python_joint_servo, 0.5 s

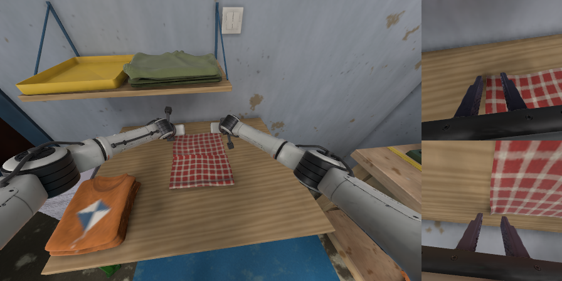R joints 62 12 -68 52 -154 49 51, 765 -119 881, 73 3 -68, 0 100 4, 39. L joints 74 14 -95 53 41 -42 66, 763 121 881, 73 -2 -68, 1 -100 4, 38. Torso joints 404. Base. Head -6 43. Camera 152 -8 1379, 73 -7 -68, -10 -100 0
right.servo_j([1.089, 0.209, -1.184, 0.909, -2.682, 0.849, 0.887])
right.gripper.move(0.039)
left.servo_j([1.299, 0.248, -1.666, 0.923, 0.711, -0.737, 1.150])
left.gripper.move(0.038)
torso.move(0.404)
base.move(0.000, 0.000, 0.000)
head.move(-0.099, 0.750)

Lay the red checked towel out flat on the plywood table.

right.servo_j([1.096, 0.178, -1.185, 0.844, -2.677, 0.818, 0.870])
left.servo_j([1.285, 0.229, -1.666, 0.876, 0.702, -0.707, 1.144])
